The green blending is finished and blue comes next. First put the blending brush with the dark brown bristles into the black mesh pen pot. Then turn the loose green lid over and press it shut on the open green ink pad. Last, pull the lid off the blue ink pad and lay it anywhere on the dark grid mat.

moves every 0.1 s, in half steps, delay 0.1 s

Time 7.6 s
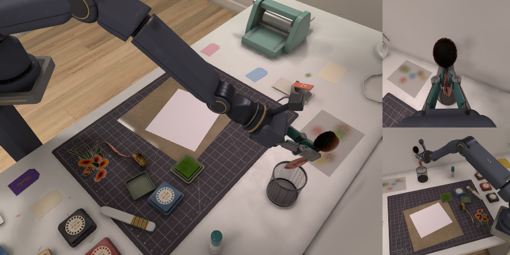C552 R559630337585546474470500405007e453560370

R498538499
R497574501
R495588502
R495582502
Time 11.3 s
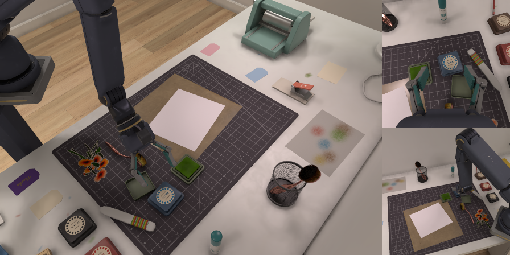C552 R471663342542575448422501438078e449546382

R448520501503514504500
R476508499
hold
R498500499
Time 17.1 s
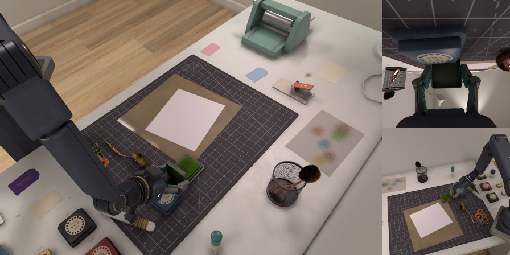C552 R483674345549565558423500564063e431568332

R503504504
hold
R500504500
hold
hold
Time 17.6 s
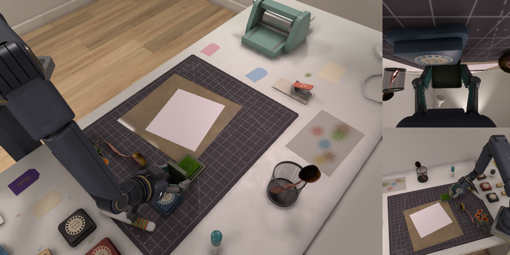C552 R483674346549565558423500564063e432569332

R500504500500500500515
hold
hold
hold
R500500500
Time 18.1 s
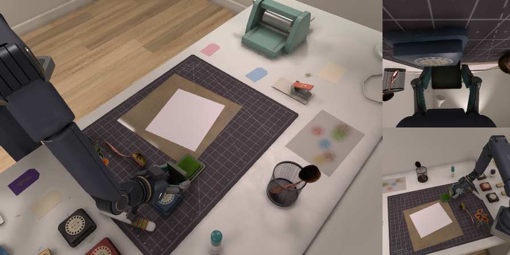C552 R483675346549565558423500564073e432569332

hold
R500500500493500505500
R502498501481500515500
R503498504473500522500
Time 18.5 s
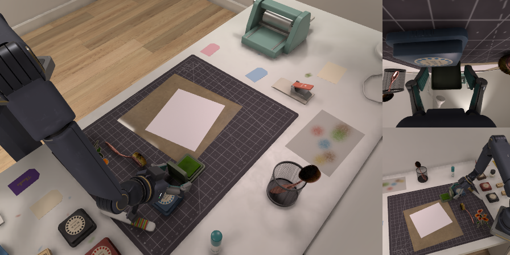C552 R483675346548567557423500564078e432568333

R503498504471500526500
R503498504471500526500
R503500504470500525500
R503500504470500525500
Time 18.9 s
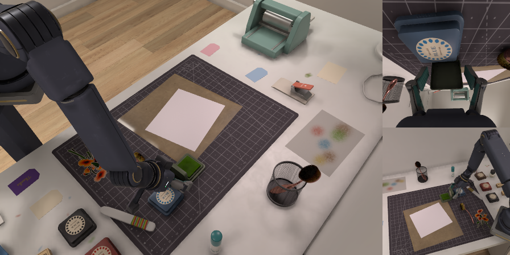C552 R484674347532587538423500564078e442557349

R502500505471500523500
R503500504471500523500
R503500504471500526500
R503498504471500526500
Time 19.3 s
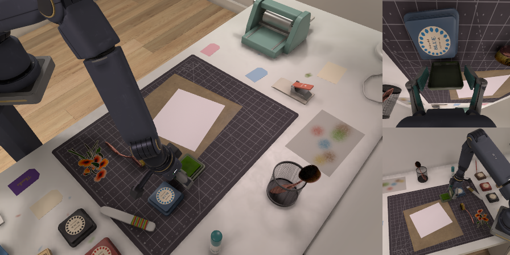C552 R484674348515597518424500564078e451555369

R503500504470500525500
R503500504470500525500
R503500504471500523500
R503500504471500523500
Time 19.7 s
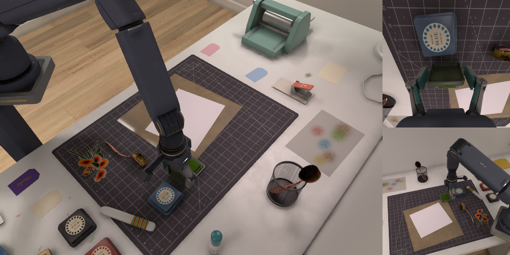C552 R485674348496600496424500564078e457561390

R503500504470500525500
R503500504470500525500
R503500504470500525500
R503502504470500525500
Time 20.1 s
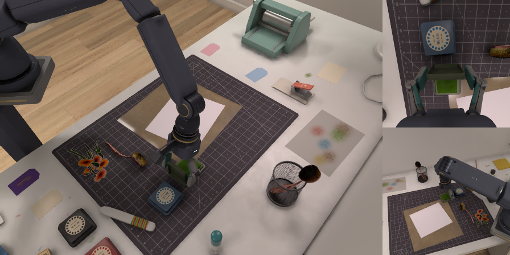C552 R486674349478594474424500565078e459574407

R503502504471500523500
R503500504473500522500
R503500504473500522500
R501502503478500518500
